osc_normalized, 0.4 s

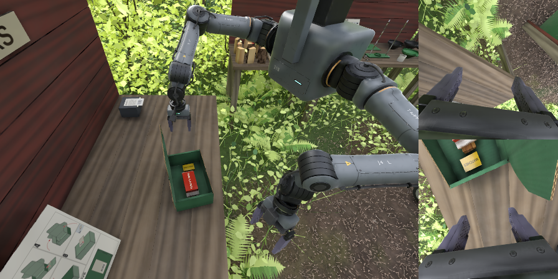R 546 -141 180, 0 0 -100, 91 -40 0, 74. L 490 442 193, 34 12 -93, -3 99 12, 94. Base. Camera 766 569 855, -33 -62 -72, -89 45 2

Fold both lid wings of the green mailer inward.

[0.002, 0.001, 0.001, 0.000, 0.000, 0.000, -0.58, 0.000, 0.000, 0.000, 0.000, 0.000, 0.000, -1.00, 0.006, -0.002, -0.303]
